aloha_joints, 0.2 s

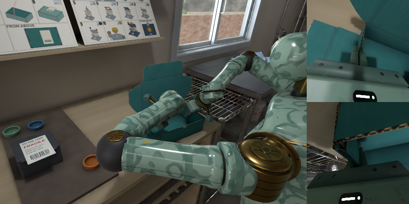R joints 121 19 -106 120 -146 103 -99, 515 -58 32, 54 -9 -84, 17 99 0, 10. L joints 104 45 -90 124 86 -100 111, 554 161 32, 56 -1 -83, -3 -100 0, 2. Torso joints 196. Base. Camera 56 618 521, 64 -61 -47, -67 -74 5
[1.822, 0.784, -1.575, 2.171, 1.505, -1.747, 1.937, 0.02, 2.104, 0.336, -1.848, 2.086, -2.550, 1.795, -1.736, 0.09, 0.196, 0.000, 0.000, 0.000]

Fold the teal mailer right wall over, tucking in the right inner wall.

[1.822, 0.782, -1.577, 2.168, 1.503, -1.749, 1.943, 0.00, 2.103, 0.324, -1.886, 2.118, -2.618, 1.798, -1.686, 0.08, 0.195, 0.000, 0.000, 0.000]
